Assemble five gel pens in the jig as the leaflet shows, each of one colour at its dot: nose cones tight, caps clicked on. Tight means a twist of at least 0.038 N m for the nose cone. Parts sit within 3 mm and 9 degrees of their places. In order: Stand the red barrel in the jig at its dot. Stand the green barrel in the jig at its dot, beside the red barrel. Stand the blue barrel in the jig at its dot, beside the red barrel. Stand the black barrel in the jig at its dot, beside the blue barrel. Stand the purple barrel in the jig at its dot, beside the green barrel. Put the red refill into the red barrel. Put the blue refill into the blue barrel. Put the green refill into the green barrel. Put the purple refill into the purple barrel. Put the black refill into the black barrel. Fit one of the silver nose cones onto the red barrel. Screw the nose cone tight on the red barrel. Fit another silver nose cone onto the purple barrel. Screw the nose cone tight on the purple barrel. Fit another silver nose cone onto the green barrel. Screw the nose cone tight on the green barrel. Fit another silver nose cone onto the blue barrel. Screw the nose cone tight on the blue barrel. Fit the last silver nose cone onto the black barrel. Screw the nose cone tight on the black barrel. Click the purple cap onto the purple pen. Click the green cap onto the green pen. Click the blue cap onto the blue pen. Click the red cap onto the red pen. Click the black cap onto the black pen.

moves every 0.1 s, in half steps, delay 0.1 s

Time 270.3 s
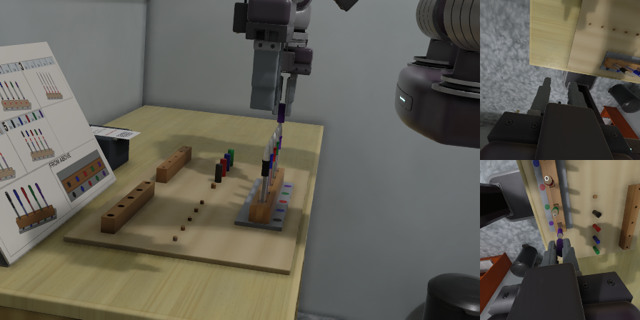C515 R525556541501600500401501517014e560439544 L510533436499600500517501598034e559429449

R502524501
R504518502
R502512501
R503510499
R504510500
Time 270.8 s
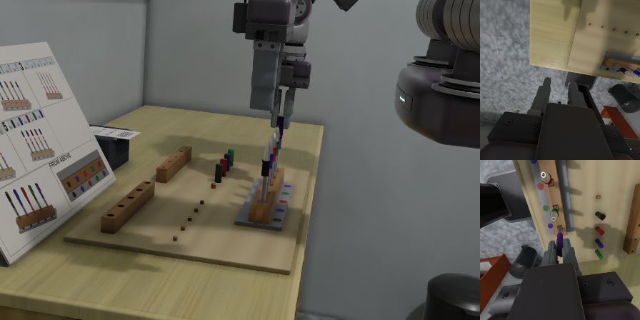C515 R525561541500600500402500517014e557441544 L510532436499600500517501598034e559429449

hold
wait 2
R502504501
R502500501500498500520
R502498501
R502498501500500500500
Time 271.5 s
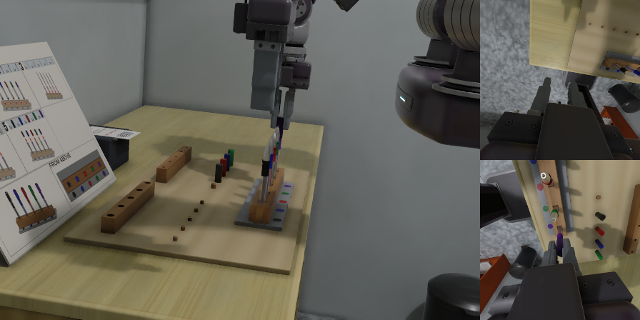C515 R525561541500600500401500516033e557442544 L510533436499600500517501598034e559429449

hold
R504496502
R504484502
R501470503
R497460510
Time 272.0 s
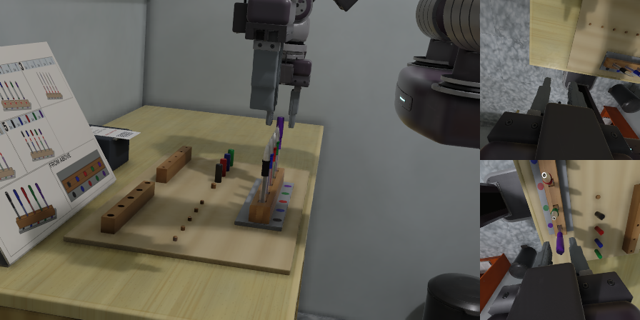C515 R525558541500600500401500517034e559440544 L509533436500600500517501598034e559429449

R490460520500498500500
R478480538
R467502555500498500500
R461526568
R457542575502498501500
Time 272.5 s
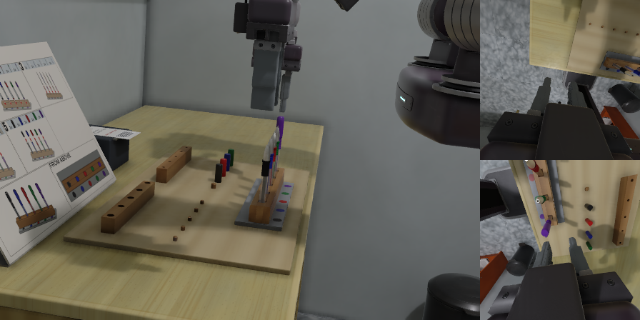C515 R518555552500600499401500515034e557440551 L510532436499600500517501598034e559429449

R454552577502496501500
R455552576
R456552577502498501500
R458550573502498501500
R465546560
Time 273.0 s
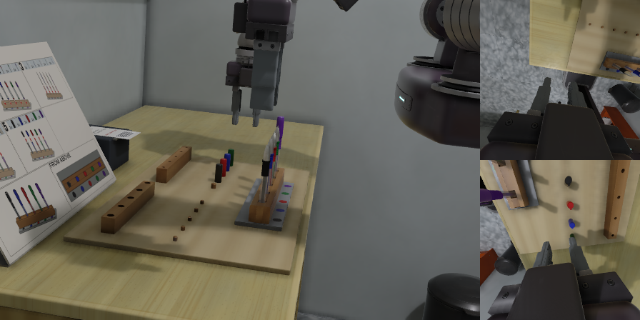C515 R506569571501600499401501513034e544454563 L510532436499600500517501598034e559429449

R475540545501498503500
R485530526503498504500
R495520511
R501512503
hold
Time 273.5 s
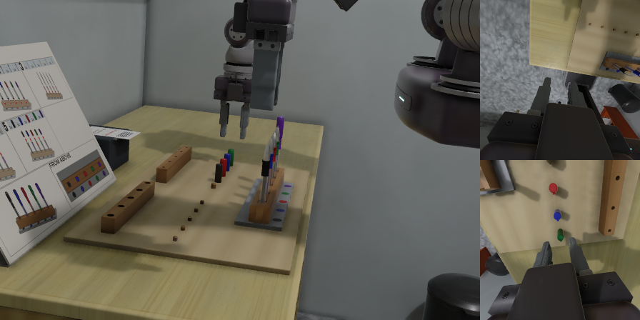C515 R502576578500600500401500512034e540461567 L510532436499600500517501598034e559429449

hold
R500498500
R500500500
R500510500500504500500
R502524501500508500500
R503536499500510500500
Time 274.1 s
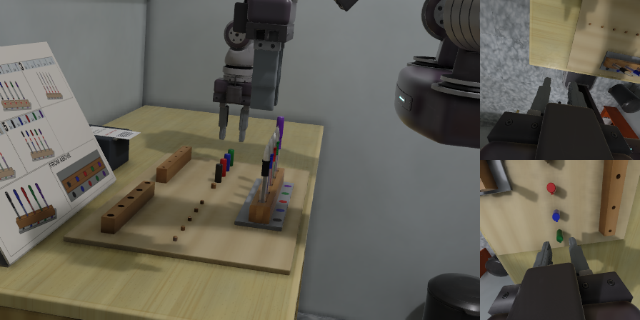C515 R502579578500600500401500515034e539464567 L510532436499600500517501598034e559429449

R501540498500510500500
R501536498
R502528501
R502518501
R503510499
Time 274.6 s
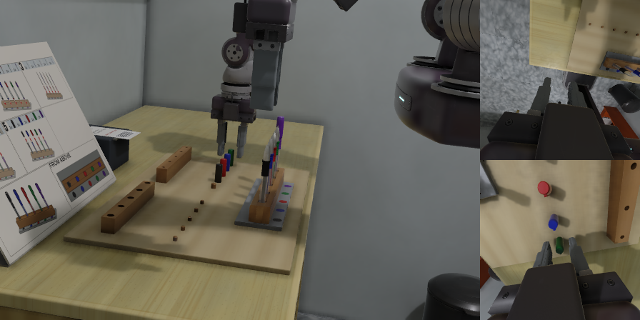C515 R502588578501600500402501519034e536470568 L510533436499600499517501598034e559429449

R503504499
hold
hold
R502498501500500500466
hold
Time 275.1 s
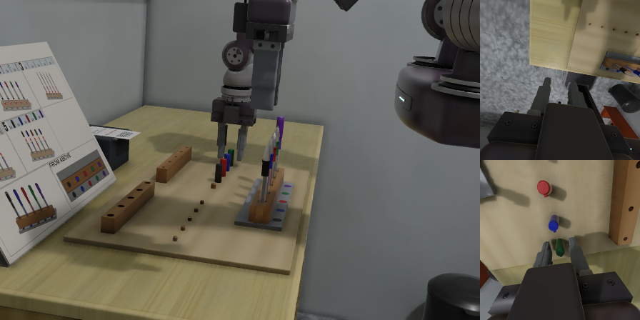C515 R502588578501600500402501519034e536471568 L510533436499600499517501598034e559429449

hold
hold
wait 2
R501480498
R503460495
R509436482
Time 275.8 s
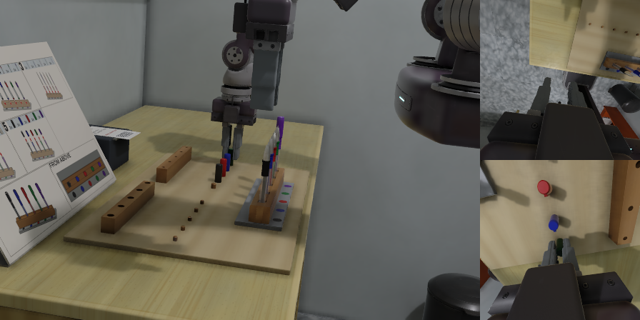C515 R502586578500600500402500519014e537468567 L510533436500600499517501598034e559429449

R518420464
R527418442
R534422425498498499500
R538428416
R539430414
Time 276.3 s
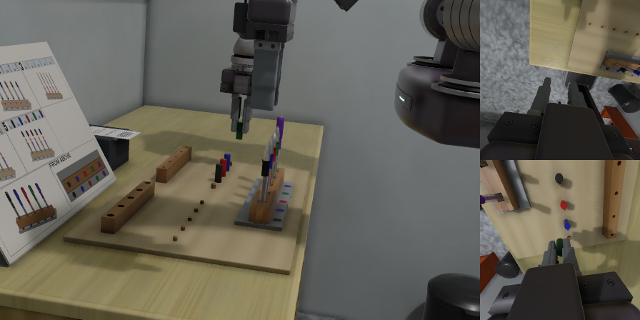C515 R508567564499600500402499518014e547449556 L510533436500600499517501598034e559429449

R540432413
R538432412499498497500
R538432412
R539434414
R537450420496498498500
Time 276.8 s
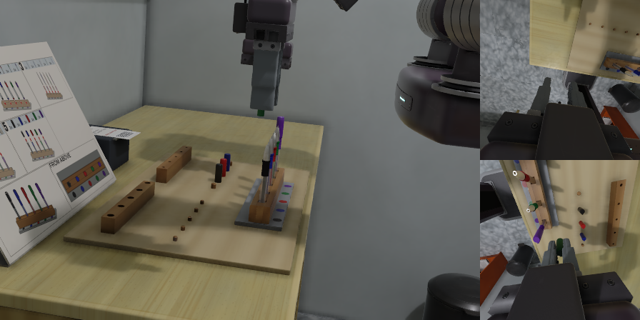C515 R517549542500600501402499517014e562436544 L510533436500600499517501598034e559429449

R533472431
R522506453
R512532472
R506538488
R504528497
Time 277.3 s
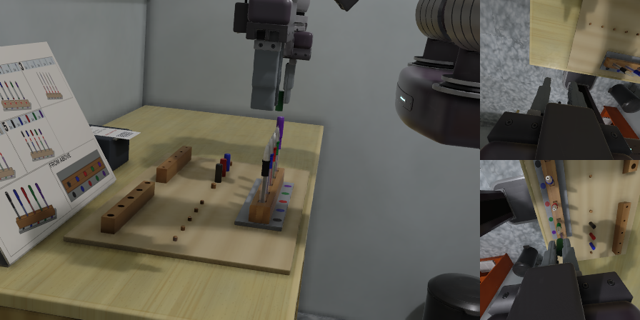C515 R523548528501600500401501516014e563436539 L510533436499600500517501598034e559429449

R502514501
R502504501
hold
hold
R502506501
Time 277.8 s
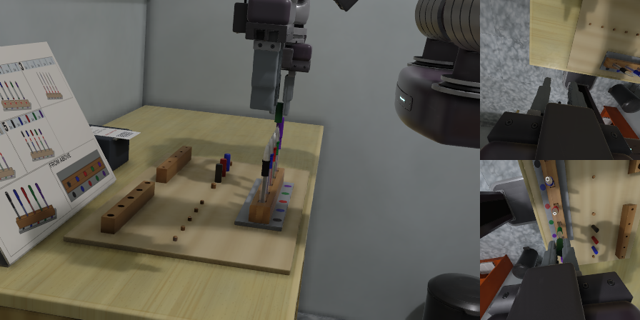C515 R523552528500600500401500516014e562437538 L510533436499600500517501598034e559429449

R502516501
R502524501
R502528501
R504528502
R504524502
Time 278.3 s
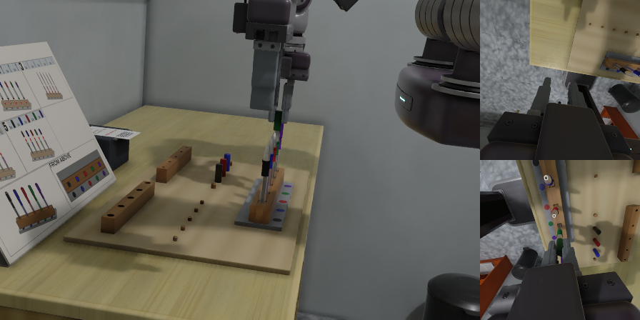C515 R523557528501600500401501516014e558441537 L510533436499600500517501598034e559429449

R502516501
R502512501
R502510501
R504510502
hold
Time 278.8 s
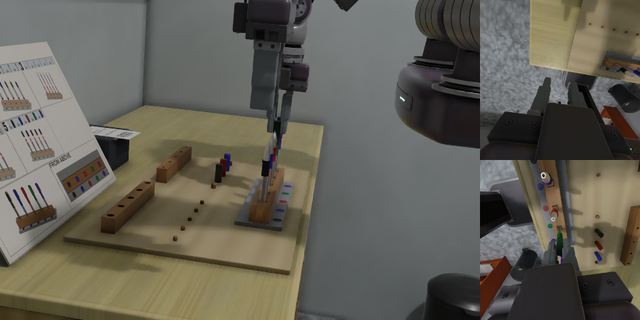C515 R523561528500600500401500516014e556443537 L510532436499600500517501598034e559429449

hold
hold
R502504501
R502500501500500500521
R502498501
hold
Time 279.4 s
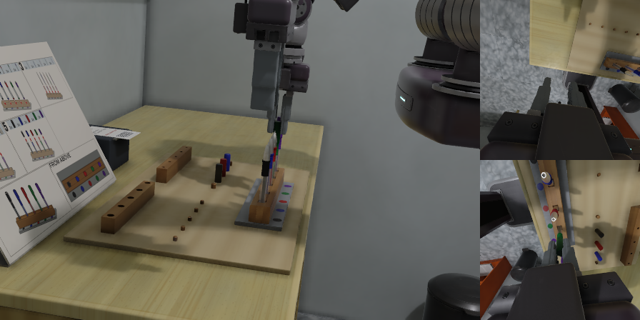C515 R523561528500600500401500516031e556443537 L510533436499600500517501598034e559429449

hold
R504496502
R504482502
R501468503
R496456512500498500500
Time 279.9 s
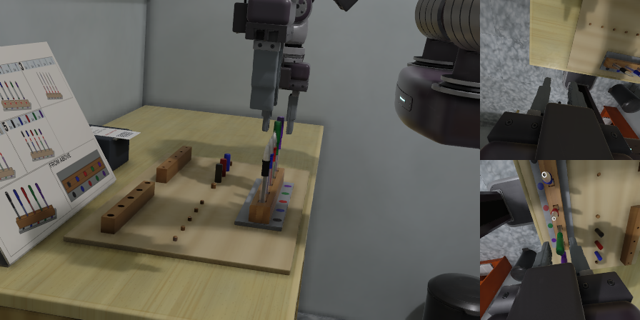C515 R523558528500600500401500516035e558441537 L509533436500600500517501598034e559429449

R489454526
R476466546
R464482562
R455500578500498500500
R448514588
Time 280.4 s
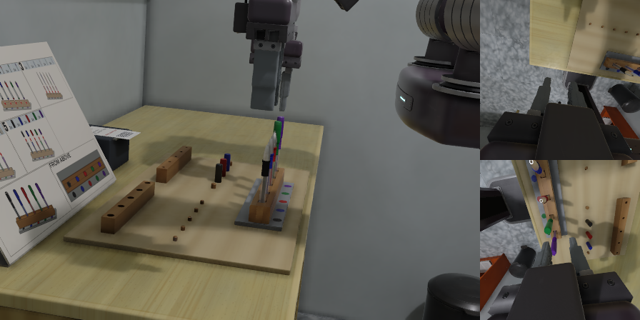C515 R517550539500600499401500515035e558439545 L510533436499600500517500598034e559429449

R448522593502498501500
R450526589
R455534580502498501500
R464542567
R473552549504498502500
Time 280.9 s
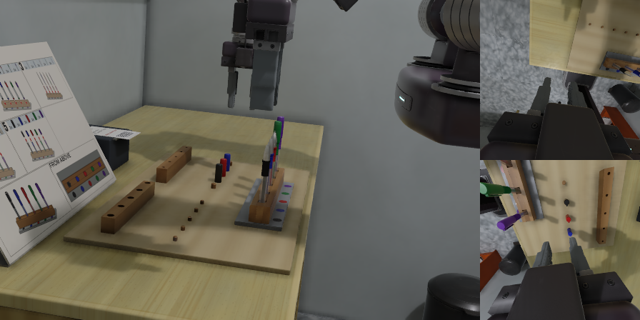C515 R504558561501600499401501513035e547448557 L510532436499600500517501598034e559429449

R482562531
R493566514
R498564504501498503500
R502548501
R503532499
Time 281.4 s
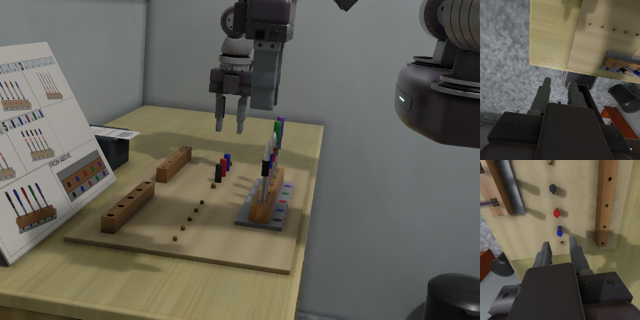C515 R500574566501600500401501512035e539460560 L510533436499600500517501598034e559429449

R503514499
hold
hold
hold
hold
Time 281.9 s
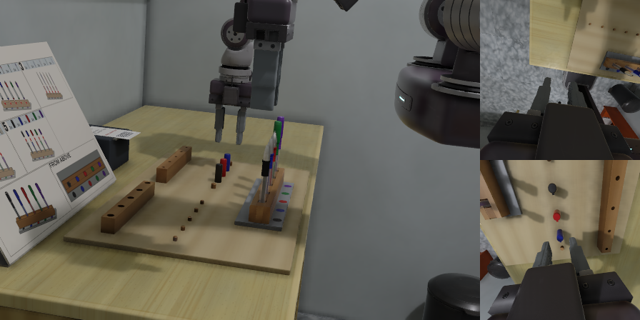C515 R500576566500600500401500512035e539461560 L510533436499600500517501598034e559429449

R502512501500502500500
R502526501500506500500
R502536501500508500500
R502540501500508500500
R502536501
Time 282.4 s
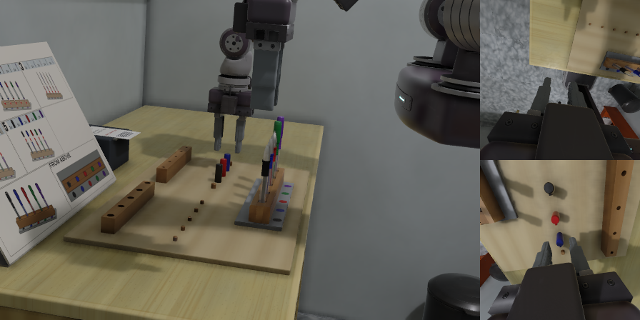C515 R500584566501600500401501517035e536467560 L510533436499600500517501598034e559429449

R503528499
R503518499
R503510499
R502504501
hold
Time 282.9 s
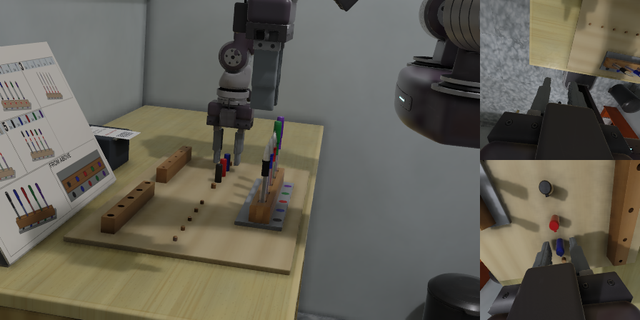C515 R500589566500600500401500517035e535471560 L510533436499600500517501598034e559429449

hold
R500498500500500500465
hold
hold
hold
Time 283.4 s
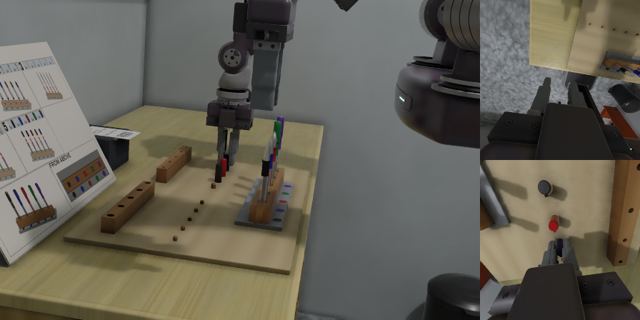C515 R500589566501600500401501517014e535471560 L510533436499600500517501598034e559429449

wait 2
R502482501
R503462499
R505440491
R507428481
R515426463
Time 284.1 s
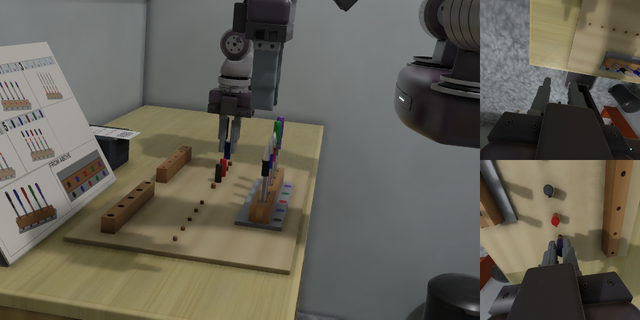C515 R501578565500600500401500517014e539462559 L510533436500600499517501598034e559429449

R520432443
R525440425
R528448411
R530452403
R532454402
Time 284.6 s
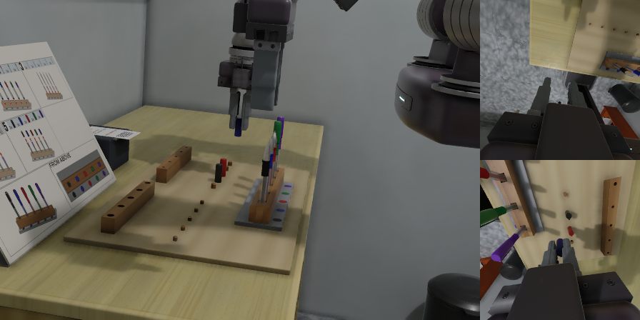C515 R506562545500600501401500517014e547449546 L510533436500600499517501598034e559429449

R532454402
R532456402
R533456400
R530456401
R530460405
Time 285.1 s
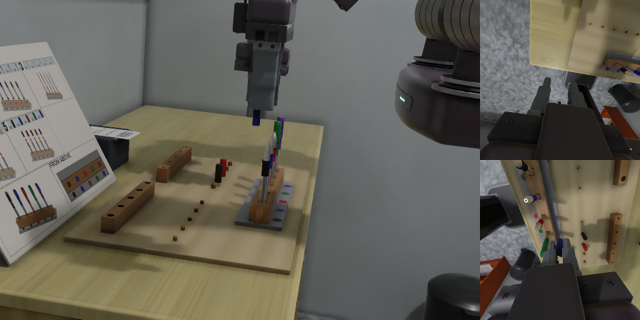C515 R514551519500600501401500517014e557441533 L510533436500600499517501598034e559429449

R529468414
R522490430
R517510448498498499500
R511522470
R506520488
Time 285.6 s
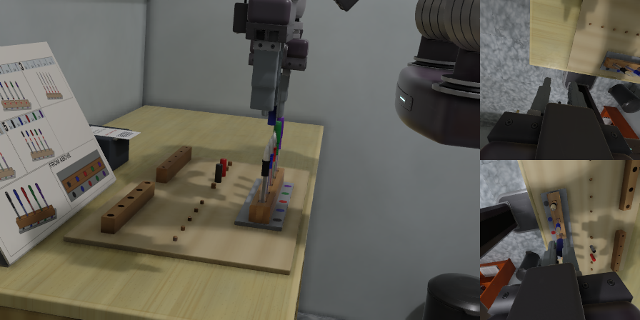C515 R518550503500600501401500516014e560441525 L510533436499600500517501598034e559429449

R503512499
hold
hold
hold
R504508500
R504516500
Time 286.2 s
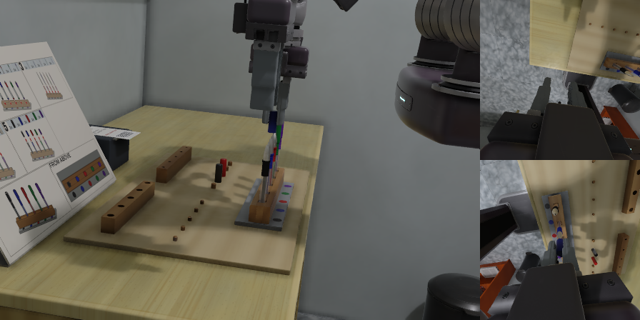C515 R518552502500600500401500516014e559442524 L510533436499600500517501598034e559429449

R502524501
R502528501
R504528502
R504524502
R501516503
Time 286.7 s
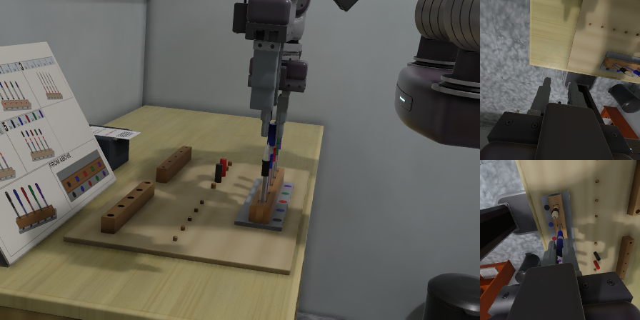C515 R519559502501600501401501516014e556447523 L509533436499600500517501598034e559429449

R501512503
R502510501
R504510502
hold
hold
